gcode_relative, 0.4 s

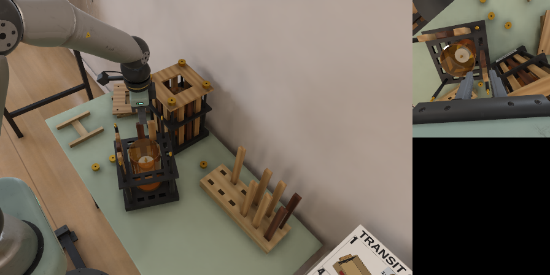R 491 150 288, 0 0 -100, 46 89 0, 30. Base. Camera 214 -436 985, 42 46 -78, 78 -62 6

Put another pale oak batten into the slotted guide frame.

G91 G1 X46.5 Y-59.1 Z12.9 A0.1 B-0.2 C-14.1 S30.0
